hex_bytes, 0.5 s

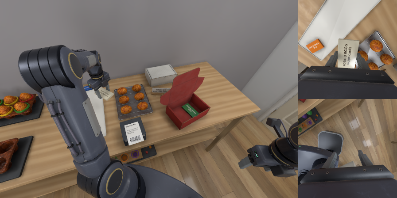R 360 466 107, 3 100 0, 99 -3 -10, 70. L -265 522 509, -1 100 0, 53 0 85, 57. Base. Camera 1527, 0 75 66, 100 0 0

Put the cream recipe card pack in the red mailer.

8008008008008008005E32678507F88037FE99180B800800800
